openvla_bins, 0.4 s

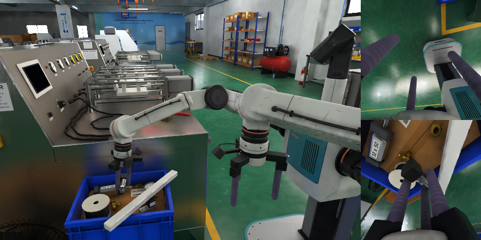R -242 262 948, -11 96 27, 97 4 22, 38. L 184 192 627, 1 94 34, -20 -34 92, 116. Camera 1252, -1 -94 -34

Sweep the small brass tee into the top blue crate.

147 78 141 173 75 93 76 128 128 128 128 128 128 255
